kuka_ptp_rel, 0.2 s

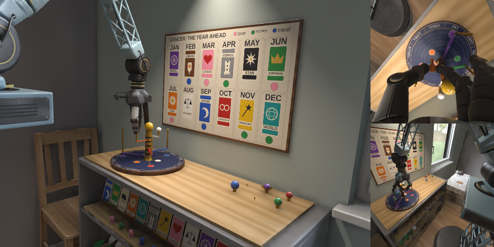R joints -16 39 -7 110 9 31 -33, 673 106 1068, 1 0 -100, 81 58 0, 13, tips 0 -19 175, 30 95 176, 0 17 177, -30 95 176. Torso joints 716. Camera -181 -782 1301, 80 58 -16, 59 -80 5

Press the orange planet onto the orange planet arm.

PTP_REL {A1 -0.07, A2 -0.66, A3 -0.08, A4 0.15, A5 -0.14, A6 0.46, A7 0.11}
GRIP(0.1)
